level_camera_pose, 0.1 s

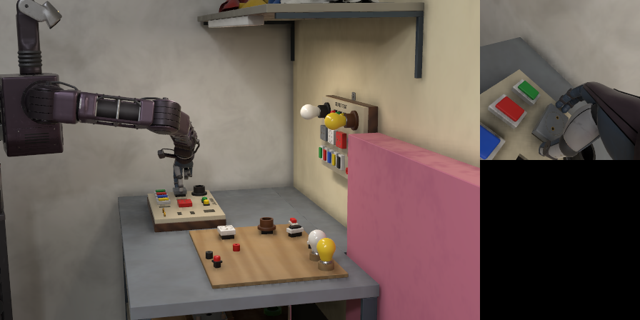R -207 499 2205, 0 100 0, -20 0 98, 55, tips 13 5 105, 20 72 106, 6 72 105, -9 36 47, -18 35 43. Base. Camera 564, 0 18 98, 100 2 0
R448625801500600500480500598055t500500500i500500500m500500500r500500500l500500500 B500500500

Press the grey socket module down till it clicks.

R448622801500600500480500598061t500497500i500504499m500504500r500498505l500498504
